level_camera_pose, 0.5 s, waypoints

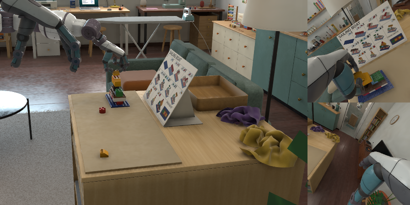R -259 251 953, -1 100 0, 100 1 -1, 119, tips 21 -14 152, 30 130 154, 6 130 155. L -180 571 1988, 1 100 0, -96 1 -28, 14, tips 25 -33 134, 26 -79 135, 9 -56 79. Base. Camera 736, 1 35 94, 100 -2 0
R435563488499600500600501499119t500500500i500500500m500500500 L455643747501600500404501472014t500500500i500500500m500500500 B500500500

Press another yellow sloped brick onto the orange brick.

L456646748498600500404498472000t501485493i503515494
